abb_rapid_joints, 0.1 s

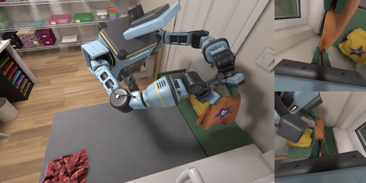R joints 112 15 -61 74 -104 63 -19, 682 27 1075, 45 62 -64, 89 -40 24, 6. L joints 131 18 -90 68 66 -79 -57, 728 134 1072, 61 10 -78, -76 35 -55, 7. Torso joints 385. Base. Camera 717 -516 1553, -51 46 -73, 67 74 0
T_ROB_R: MoveAbsJ [111.9,15.2,-61.3,73.6,-104.4,63.4,-18.7], vmax, fine, tool0;
T_ROB_R: g_MoveTo 6.4;
T_ROB_L: MoveAbsJ [131.0,18.2,-89.8,68.2,66.2,-78.9,-57.1], vmax, fine, tool0;
T_ROB_L: g_MoveTo 6.9;
Set_torso [385.2];
Set_base [0.0,0.0,0.0];

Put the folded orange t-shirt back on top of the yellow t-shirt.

T_ROB_R: MoveAbsJ [113.2,10.7,-62.7,69.1,-107.0,62.2,-16.1], vmax, fine, tool0;
T_ROB_R: g_MoveTo 7.0;
T_ROB_L: MoveAbsJ [130.3,20.7,-88.9,66.8,66.5,-76.3,-61.7], vmax, fine, tool0;
T_ROB_L: g_MoveTo 6.7;
Set_base [-0.1,-0.1,0.0];
